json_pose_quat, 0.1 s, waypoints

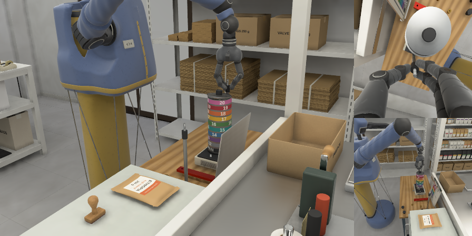R 722 -48 1102, 0 -1 -100, -95 -30 0, 7, tips 0 -15 176, 15 15 178, -15 13 177. Base. Camera 1410 -1474 1556, -53 77 -36, 83 55 -4
{"arm": {"position": [0.722, -0.048, 1.102], "rotation": [0.003, 0.808, -0.590, 0.002], "gripper": 0.007, "thumb": [0.000, -0.015, 0.176], "index": [0.015, 0.015, 0.178], "middle": [-0.015, 0.013, 0.177]}, "base": [0.000, 0.000, 0.000]}

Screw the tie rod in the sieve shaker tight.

{"arm": {"position": [0.721, -0.050, 1.102], "rotation": [0.002, 0.512, -0.859, 0.003], "gripper": 0.000, "thumb": [0.000, 0.003, 0.168], "index": [0.015, 0.002, 0.173], "middle": [-0.015, 0.002, 0.172]}, "base": [-0.001, 0.000, 0.000]}
